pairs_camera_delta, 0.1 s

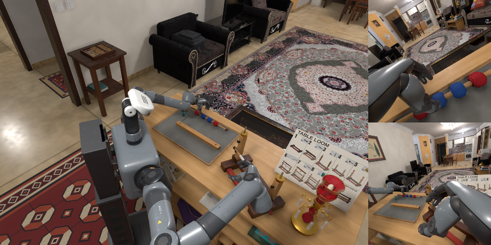R 225 209 1044, -49 10 87, 67 -60 44, 55, tips 17 11 124, 27 82 124, 6 83 124, -13 40 66. L 151 -90 1825, 23 73 65, -67 60 -43, 53, tips 17 -12 123, 27 -81 125, 6 -82 124, -13 -40 67. Base. Camera 1223, 2 -75 -66

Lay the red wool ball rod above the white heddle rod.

R: position x=+0 y=+0 z=+0 grip=-1 thumb thumb_x=+0 thumb_y=+0 thumb_z=+0 index index_x=+0 index_y=+0 index_z=+0 ring ring_x=+0 ring_y=+0 ring_z=+0 | L: position x=-1 y=+8 z=+6 grip=+2 thumb thumb_x=+0 thumb_y=+2 thumb_z=+0 index index_x=+0 index_y=-2 index_z=+0 middle middle_x=+0 middle_y=-2 middle_z=+0 ring ring_x=+0 ring_y=+0 ring_z=+0 | base forward=+0 left=+0 turn_left=+0.0
